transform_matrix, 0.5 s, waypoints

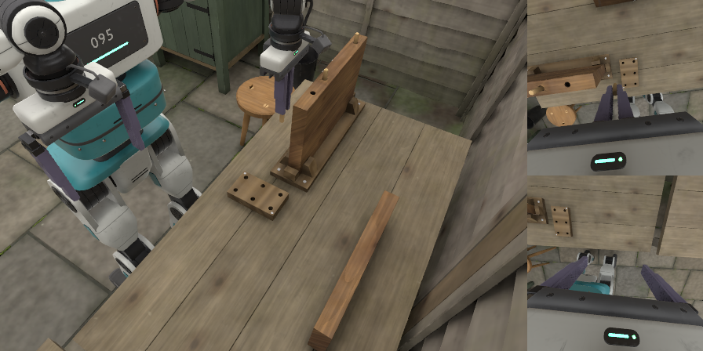R 310 -160 1123, 0 0 -100, 0 -100 0, 128. L 406 241 1031, 1 0 -100, 9 -100 0, 11. Base. Camera 762 -316 1596, -37 50 -78, 80 60 0
right matrix: 1.000 -0.001 0.000 0.310 -0.001 -1.000 0.001 -0.160 0.000 -0.001 -1.000 1.123; gripper: 0.128
left matrix: 0.996 0.087 0.006 0.406 0.087 -0.996 -0.002 0.241 0.006 0.003 -1.000 1.031; gripper: 0.011
base: 0.000 0.000 0.000

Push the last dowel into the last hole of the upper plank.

right matrix: 1.000 -0.001 0.000 0.310 -0.001 -1.000 0.000 -0.160 0.000 0.000 -1.000 1.123
left matrix: 0.996 0.088 0.006 0.423 0.088 -0.996 0.003 0.346 0.006 -0.003 -1.000 1.100; gripper: 0.000
